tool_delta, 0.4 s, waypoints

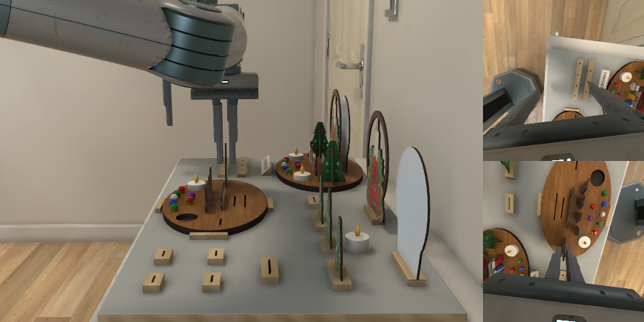R -34 259 1063, 0 100 -1, -100 0 2, 13. L -96 208 1228, 0 100 0, 97 0 24, 128. Camera 343, 0 24 97, 100 2 0

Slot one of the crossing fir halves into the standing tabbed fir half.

R502499454500499500505 L500499499499499500500
